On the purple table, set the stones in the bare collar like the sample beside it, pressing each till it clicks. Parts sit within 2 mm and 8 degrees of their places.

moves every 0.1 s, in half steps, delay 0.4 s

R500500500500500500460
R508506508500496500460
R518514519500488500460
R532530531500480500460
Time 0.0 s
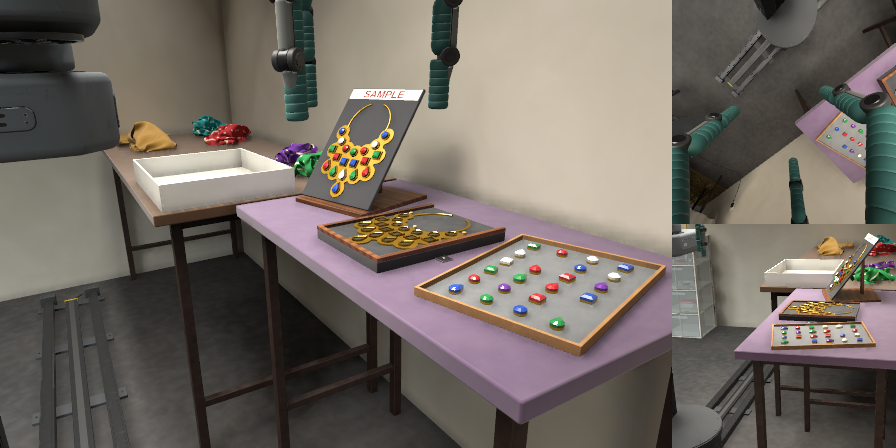C518 R503509354501600500451501587128e453402359

R545546543500478500460
R550556550500476500460
R554562552500476500460
R553566553500476500460
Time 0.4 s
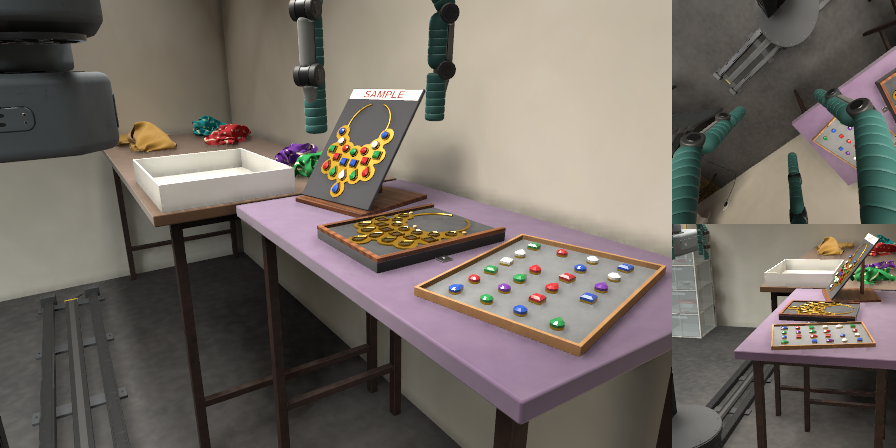C518 R506512358501600500444501583105e458403361

R553570553501476498460
R553572553501476498465
R551574553501478498500
R554576552501478498500
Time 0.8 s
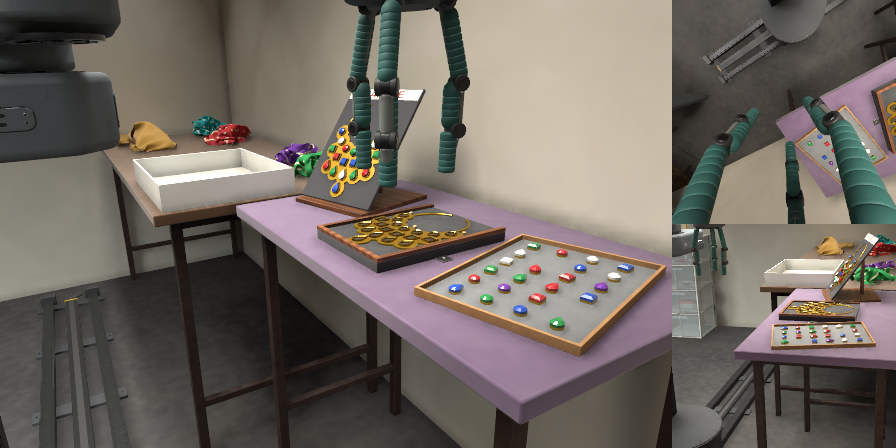C518 R516523368500600500432500573073e472407365

R554578552501476498500
R554580552501476498500
R554580552501476498500
R551576548502476496500
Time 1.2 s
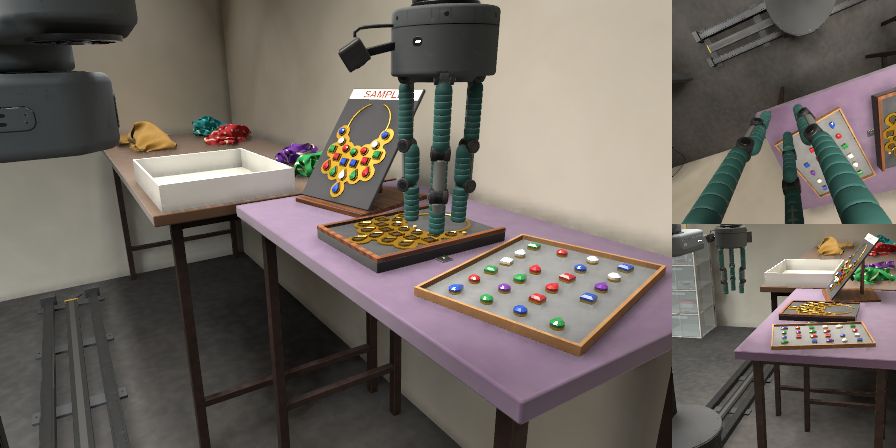C518 R527539379499600500420500561037e490417373

R545568543502476496500
R532550531501478498500
R522532520501480498500
R513518510501486498500
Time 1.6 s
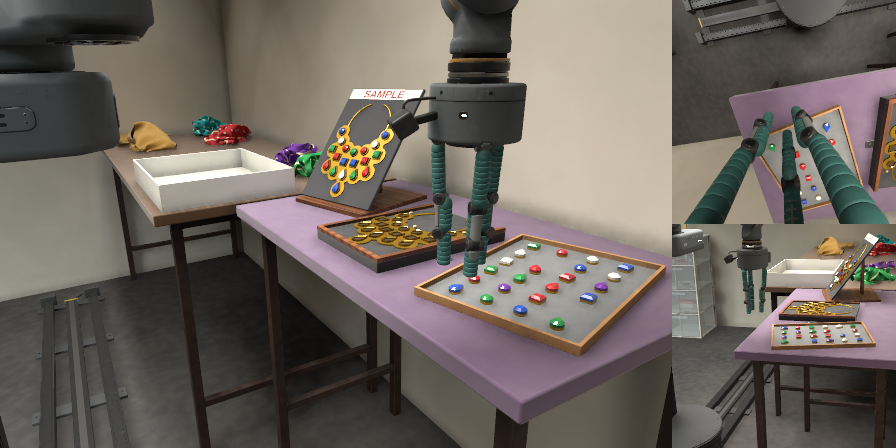C518 R539557390499600500411499545034e505433383

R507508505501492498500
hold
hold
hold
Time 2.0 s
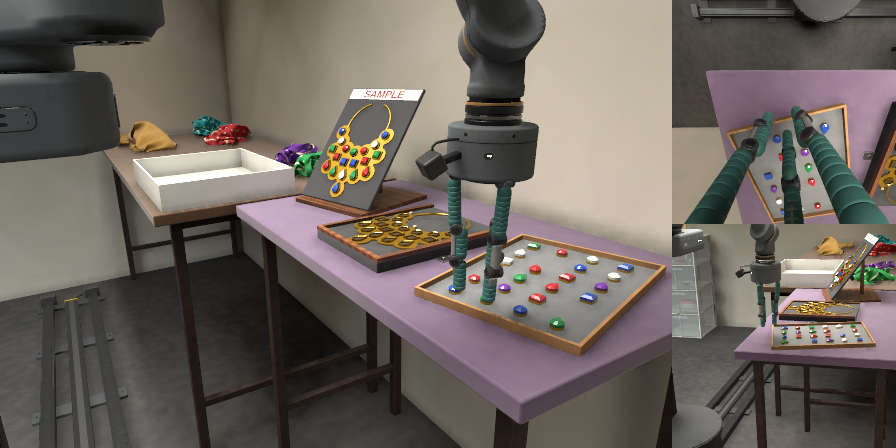C518 R545567397499600500405499530034e512445389

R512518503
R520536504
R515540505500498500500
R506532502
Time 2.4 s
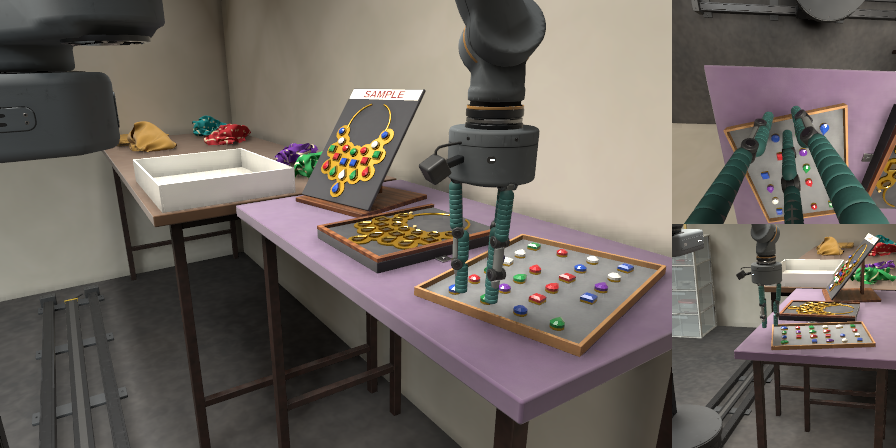C518 R545567397500600500404500529034e512445389

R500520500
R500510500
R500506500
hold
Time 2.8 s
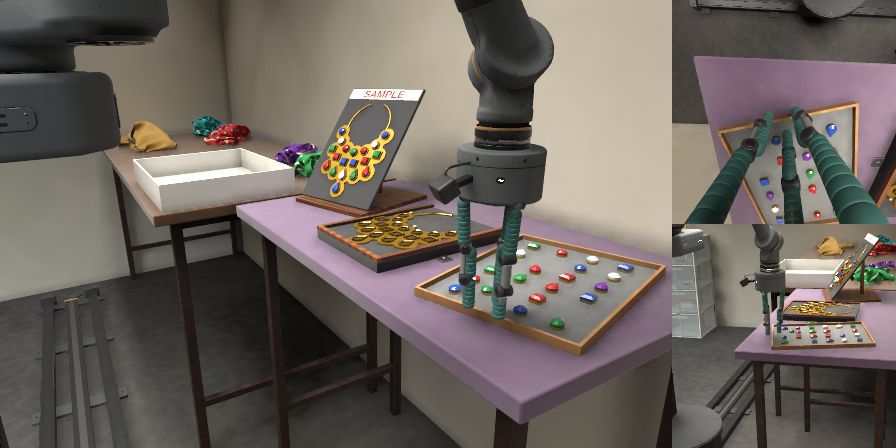C518 R548575398499600500404499528034e515452391

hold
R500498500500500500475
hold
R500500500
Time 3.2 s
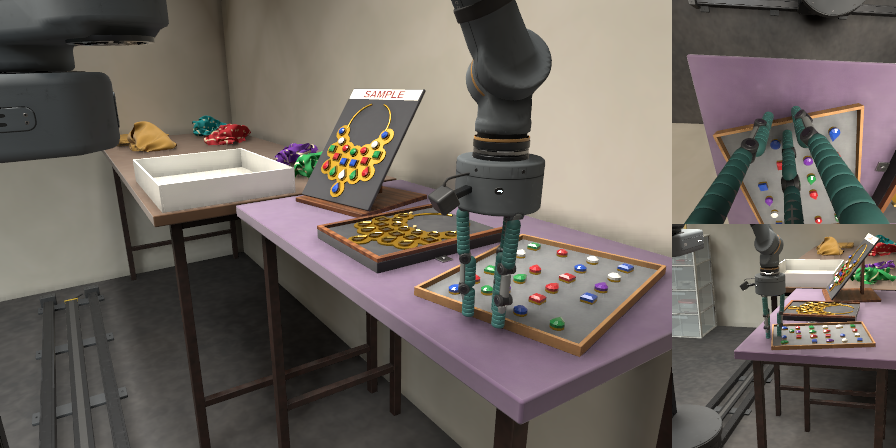C518 R548576398500600500404500528034e516454391

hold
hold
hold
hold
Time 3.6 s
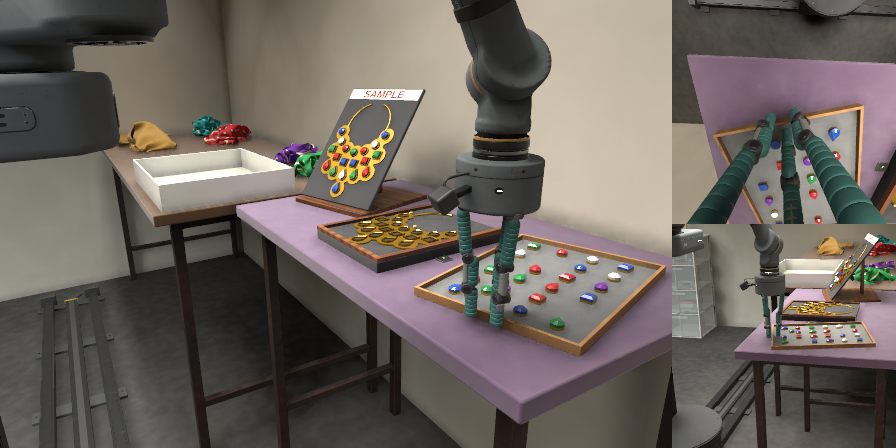C518 R548576398500600500404500528018e516453391

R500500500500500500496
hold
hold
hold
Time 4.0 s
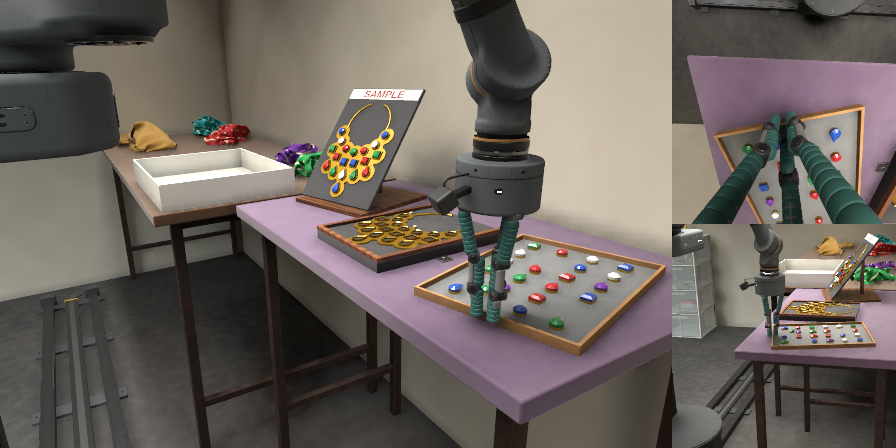C518 R548576398500600500404500528011e516453391

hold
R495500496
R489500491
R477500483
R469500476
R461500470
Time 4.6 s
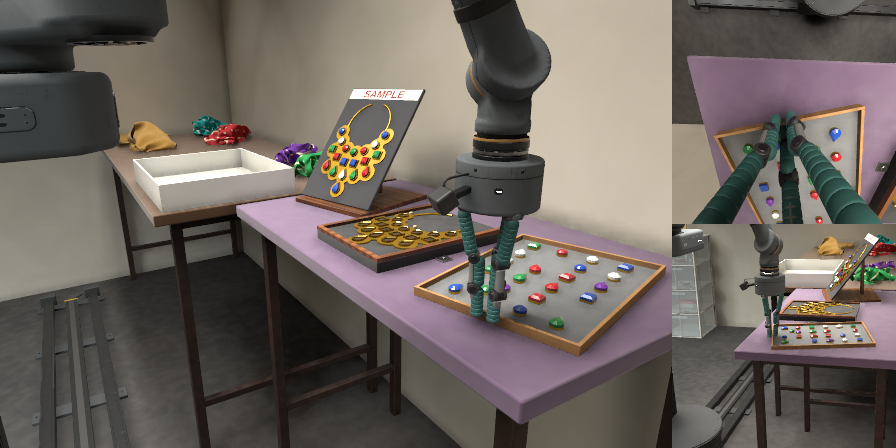C518 R548576398500600500404500528011e516453391

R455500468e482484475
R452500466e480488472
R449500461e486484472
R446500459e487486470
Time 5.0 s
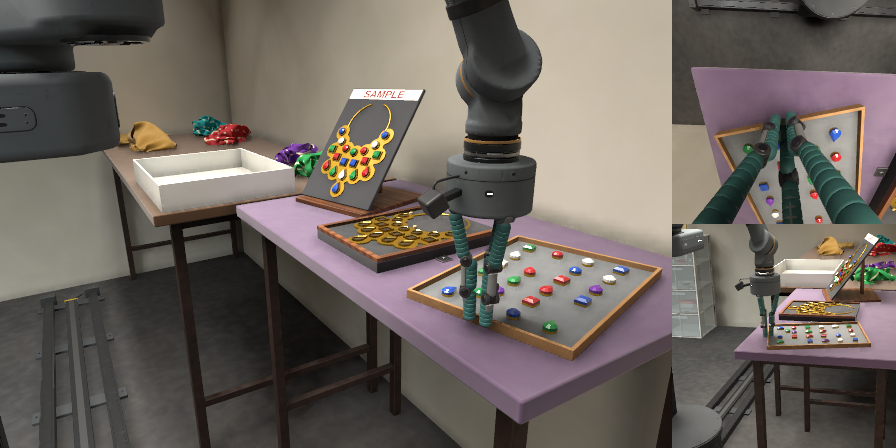C518 R544576395500600500404500528011e514451389

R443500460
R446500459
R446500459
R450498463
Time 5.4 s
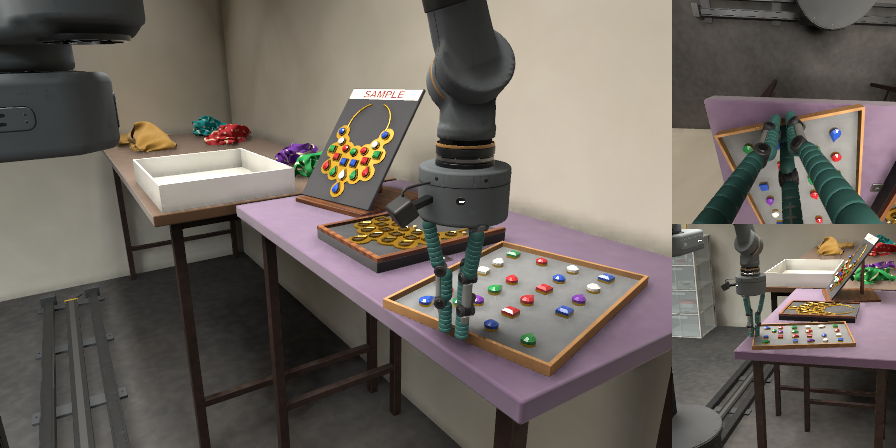C518 R534576387501600500404501528011e511448383

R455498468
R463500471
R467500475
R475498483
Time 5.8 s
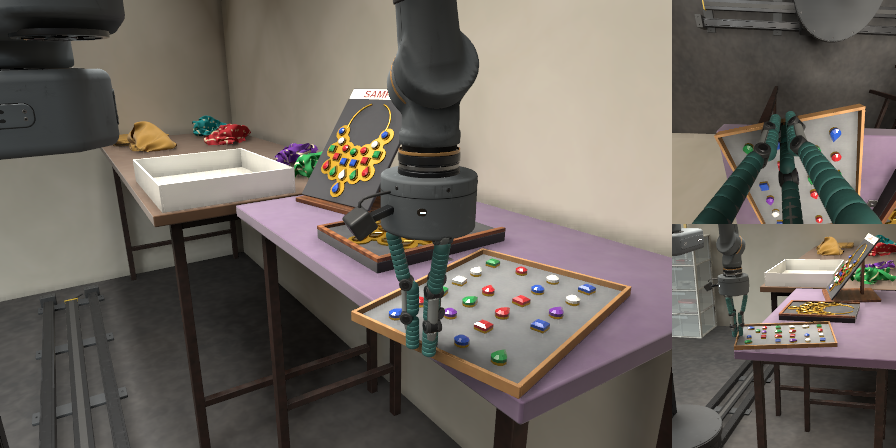C518 R521576378501600500404501528011e507445375

R483498488
R492500494
hold
hold
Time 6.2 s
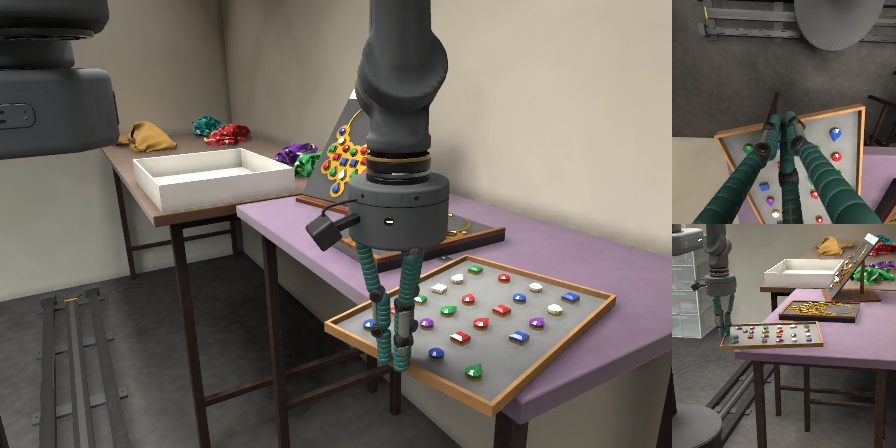C518 R513576372500600500404500528011e505444371

R500500500500500500500
hold
hold
hold
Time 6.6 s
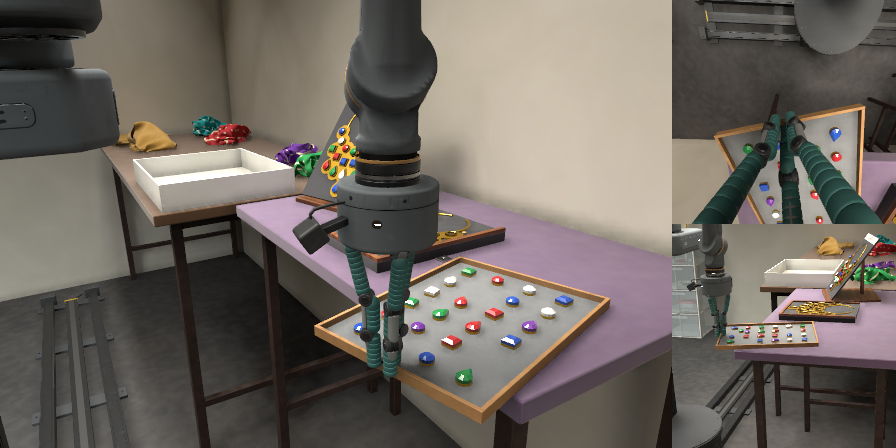C518 R512576371500600500404500528011e504444370

R500500500500500500517
hold
hold
hold
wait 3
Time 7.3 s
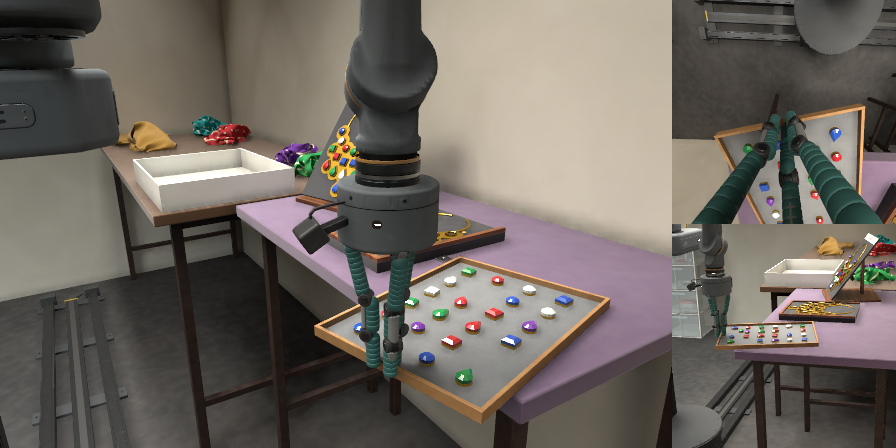C518 R512576371500600500404500528019e504444370

hold
R501492503
R504484506500500500503
R512482523500496500500
R524484541500494500500
R540490563500492500500
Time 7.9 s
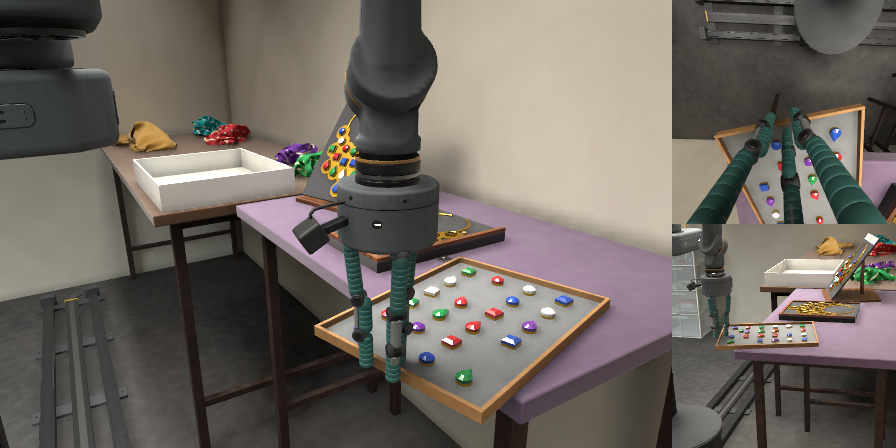C518 R512576371500600500404500528028e504443370

R552494581500490500500
R555496589500490500500e546500585
R555498589500490500500e551500588
R555502594500490500500
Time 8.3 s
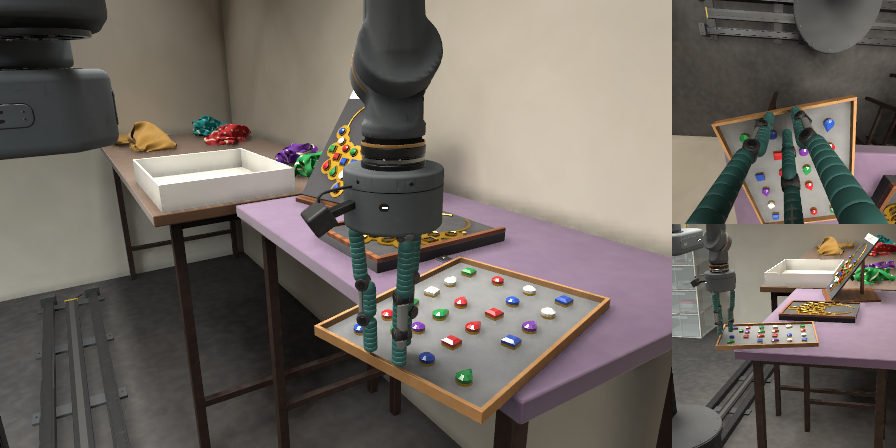C518 R516572377500600500403500525031e504441377

R554502591500490500500
R552498586501490498500
R553498588501490498500
R554502591500490500500
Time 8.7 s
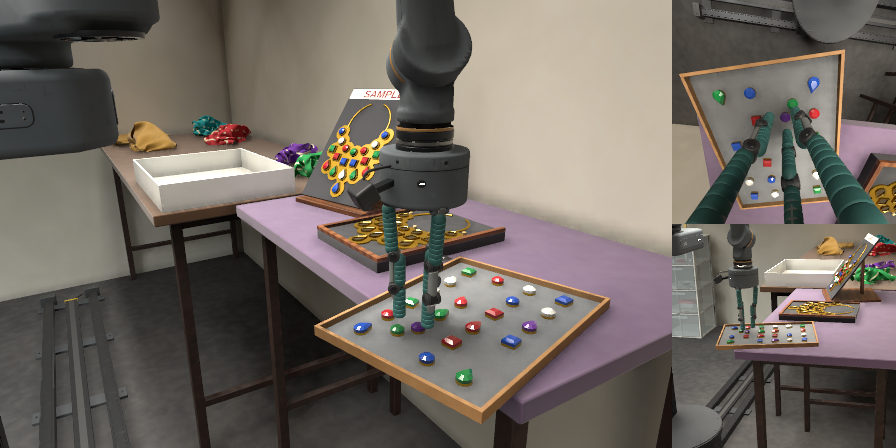C518 R528572396500600500402499518031e512442394

R555502589501490498500
R548500580501490498500
R539500565501492498500
R528500547501492498500
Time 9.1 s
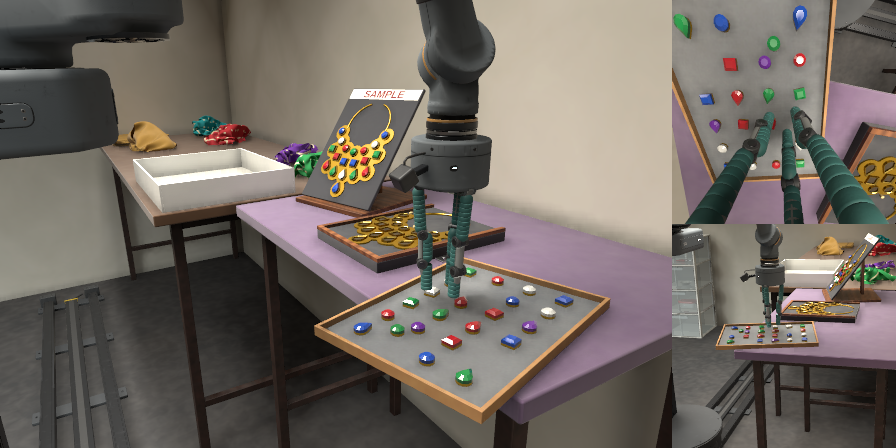C518 R539572415499600500401499511031e514447408

R518500529501492498500
R510500513
R507500505
hold
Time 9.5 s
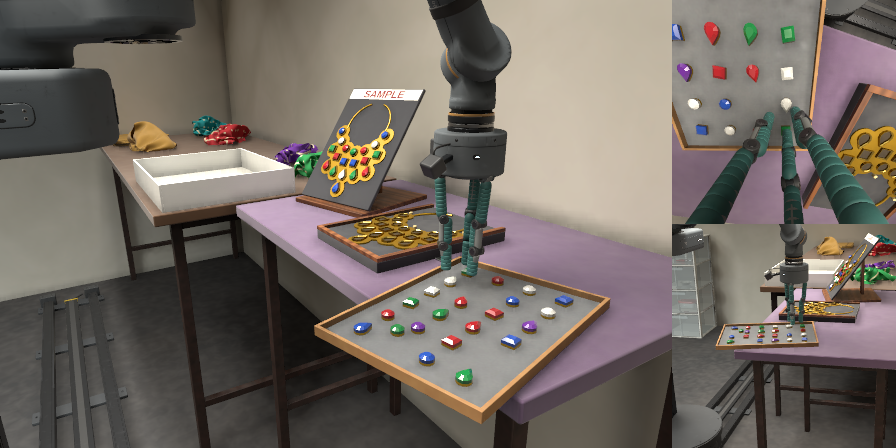C518 R549572431499600500400499504031e515453417

hold
hold
hold
hold
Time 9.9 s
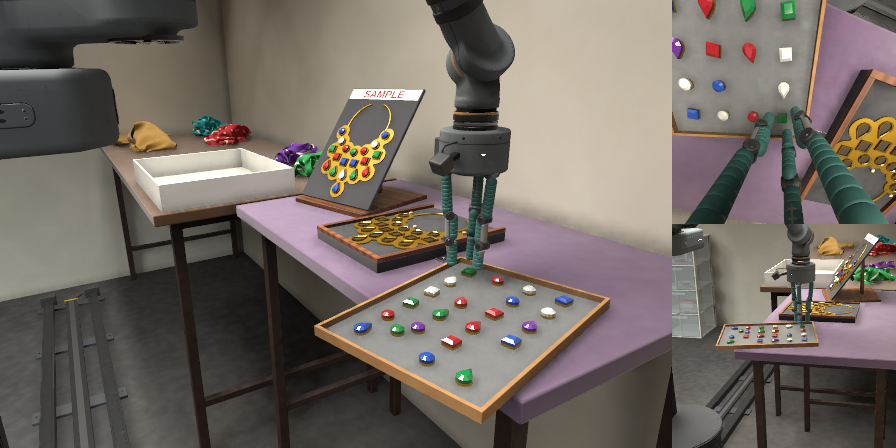C518 R550572434500600500400500501031e515454419

R502510501
R503520499
R503520499
R503512499
hold
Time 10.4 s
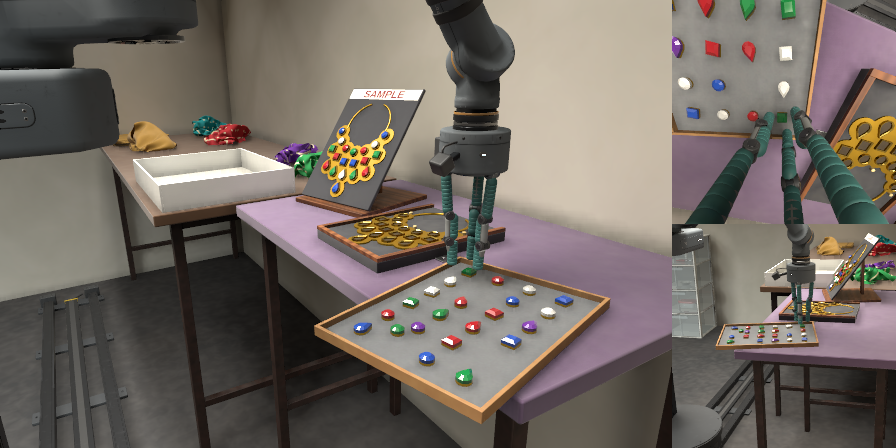C518 R551572434500600500400500501031e515454418

R500502500
R500500500500500500484
hold
hold
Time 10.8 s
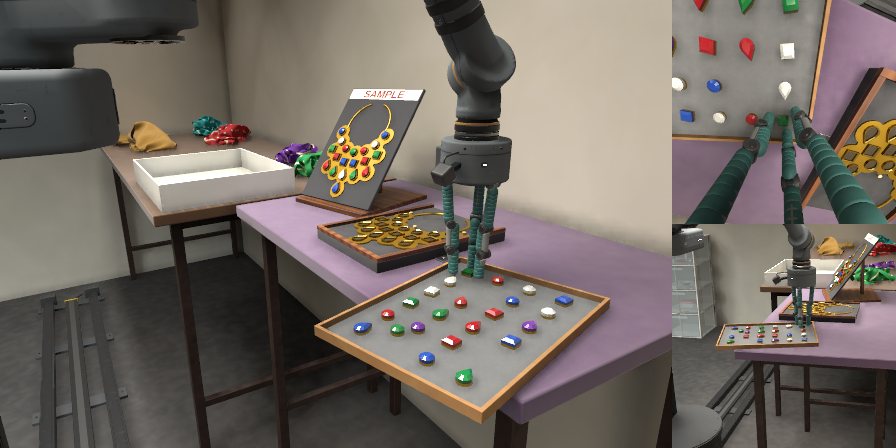C518 R551576434500600500400500501031e516457419

hold
hold
hold
R500500500500500500493
hold
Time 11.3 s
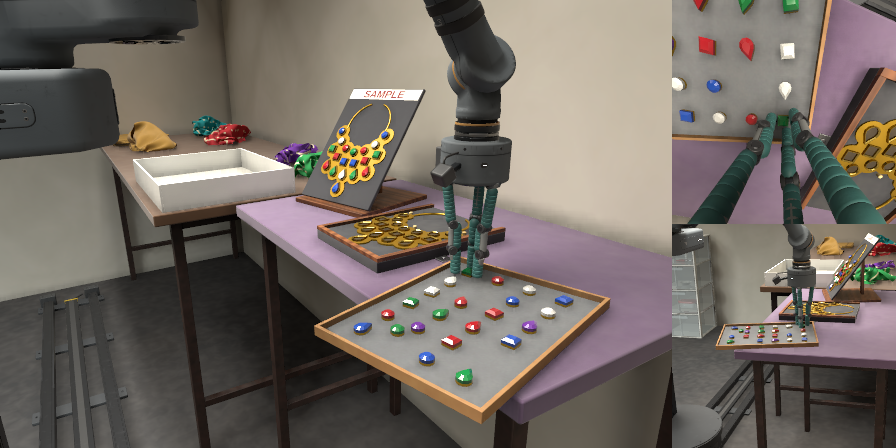C518 R551576434500600500400500501020e516457419

hold
hold
R498474504
R496448509
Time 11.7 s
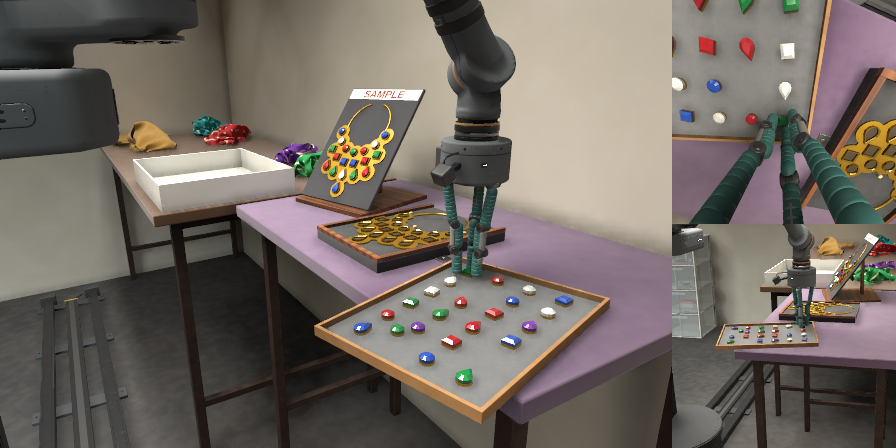C518 R551576434500600500400500501019e516457419

R488442523500502500500
R478452541499506502500
R469466567499508502500
R460478587499508502500
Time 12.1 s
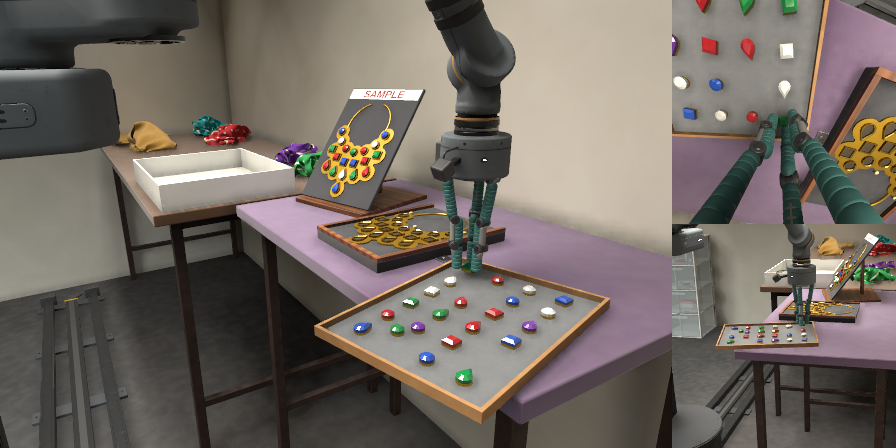C518 R551570435500600500400500501019e514453419

R456490596500508500500
R456498596500510500500
R455500594500510500500
R457500595500508500500
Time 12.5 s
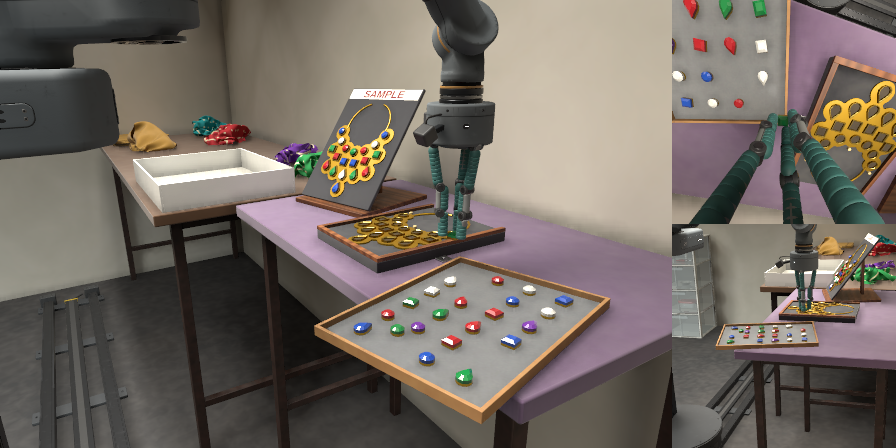C518 R544562448500600500400500506019e509446427

R457500595500508500500
R457500595500510500500
R457500595503510499500
R458502591503508499500
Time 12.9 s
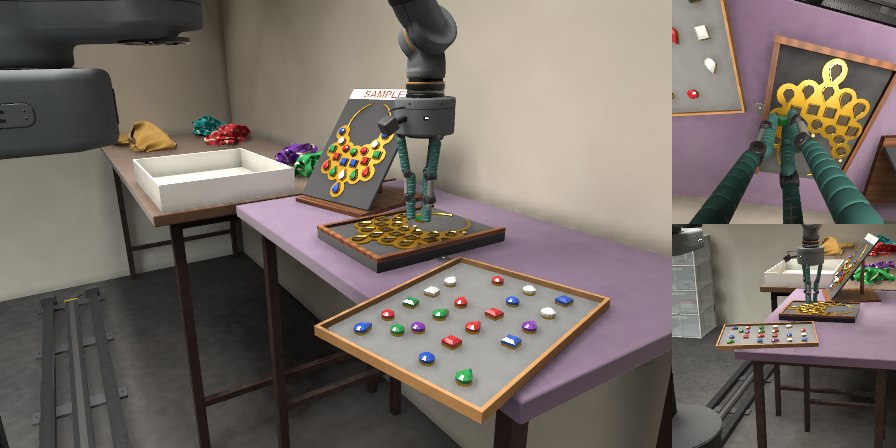C518 R535562469500600500401500513019e502447442

R466504574502508501500
R475506557500508500500
R486510533500508500500
R493512517500506500500
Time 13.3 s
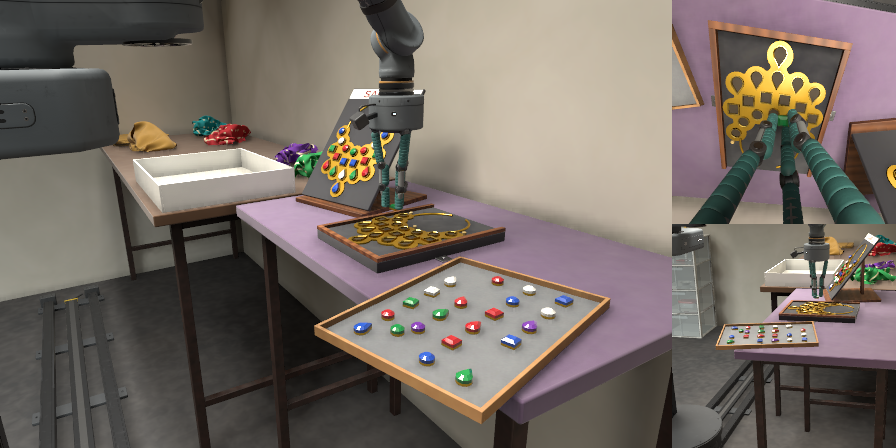C518 R527562487500600500402500520019e496450452

R498514506
R499516502
R500512500
hold
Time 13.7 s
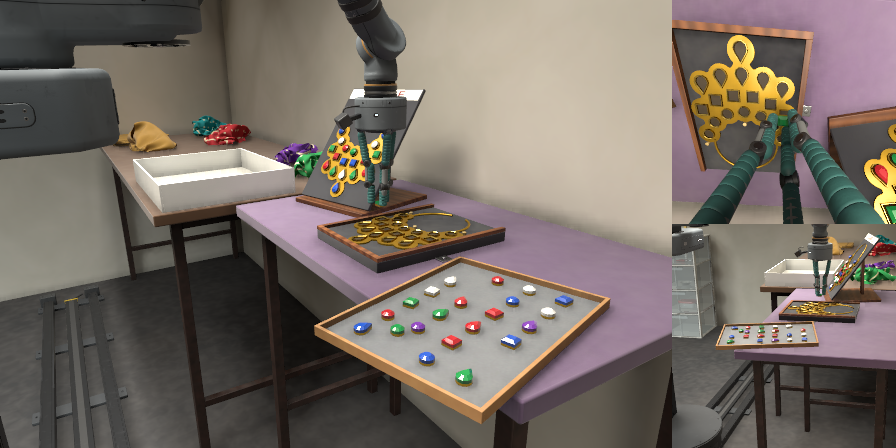C518 R522564498500600500403500526019e492455461

hold
hold
R506508502
R509516504500502500500
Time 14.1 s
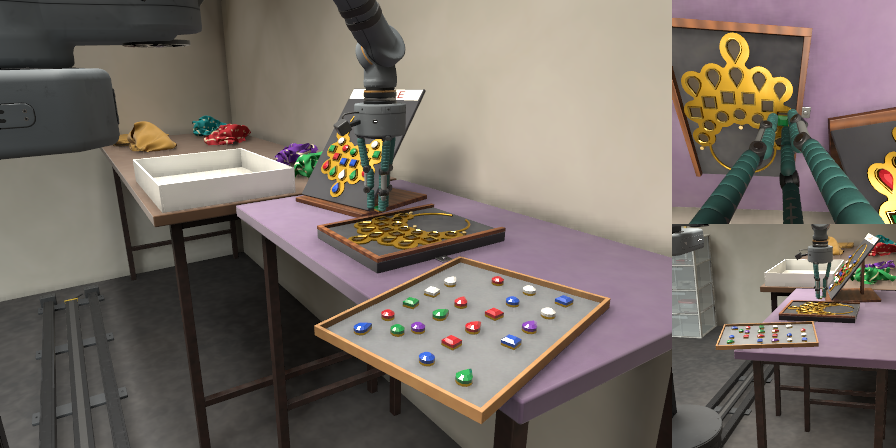C518 R521566498500600500403500526019e492457462

R507518503
R504514502
R500512500
R500514500
R500518500
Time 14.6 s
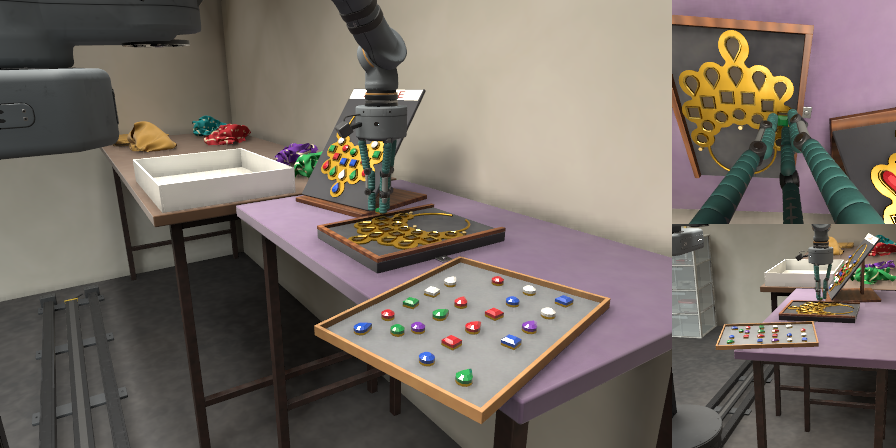C518 R523568498499600500404499527019e492460462

R500520500
hold
R500520500
hold
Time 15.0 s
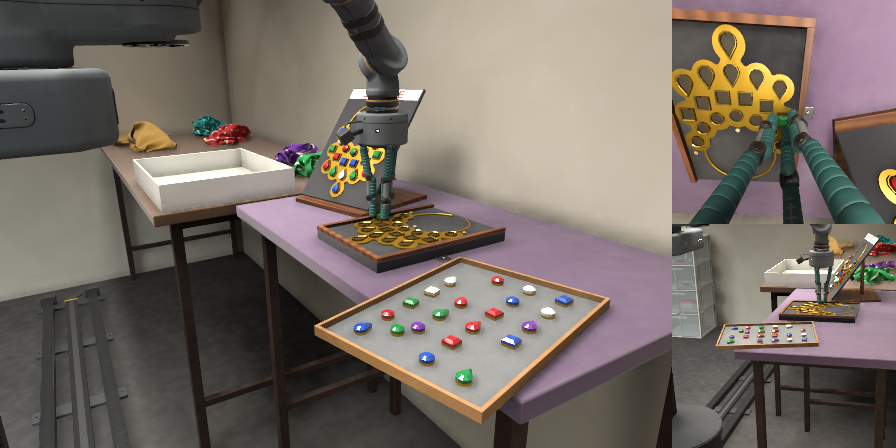C518 R523571498500600500404500527019e493461463

hold
R500510500500500500508
R500500500500500500510
R500498500497500501506
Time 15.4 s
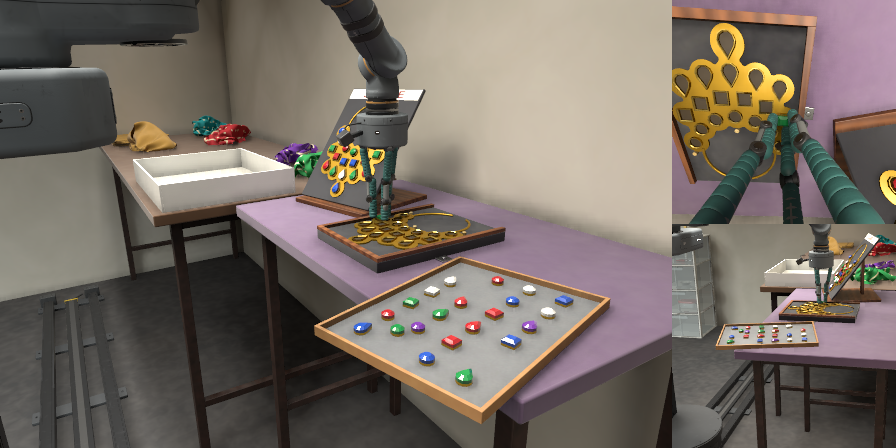C518 R523571498500600501404500527019e493462463

hold
hold
hold
hold
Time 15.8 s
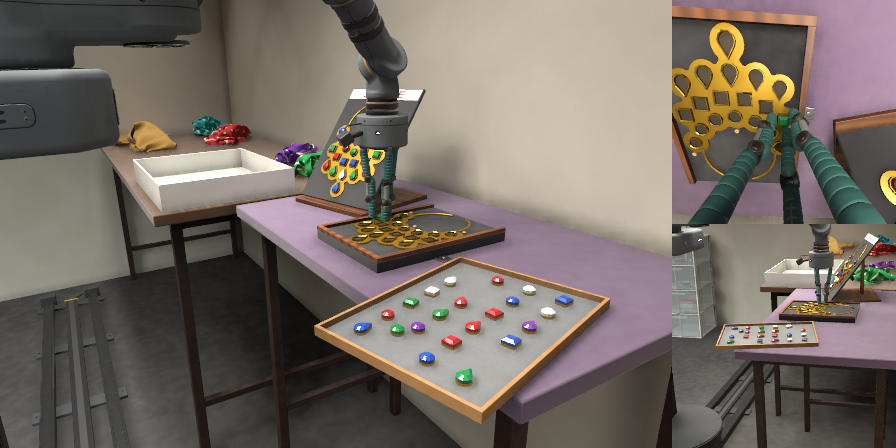C518 R523571498500600500404500527026e493461463

hold
hold
R501490498
R501480492500500500505
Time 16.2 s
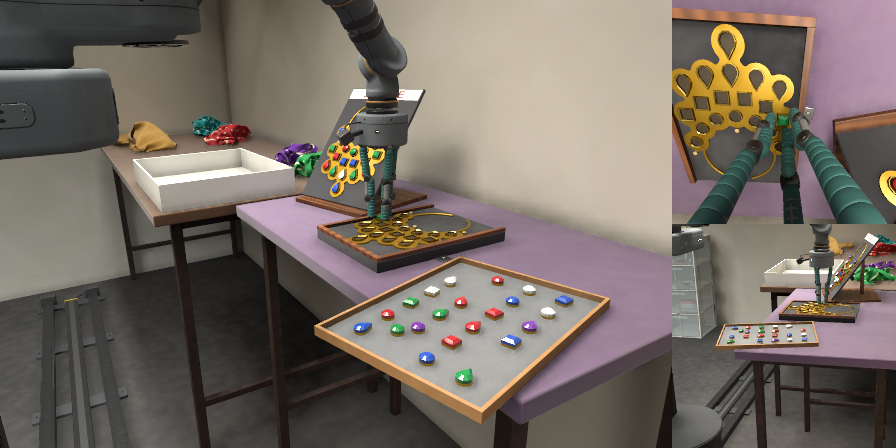C518 R523571498500600500404500527026e492461463

R507478473
R514480452502498501500
R522486424
R527492403500498500500e528466431
R529496393
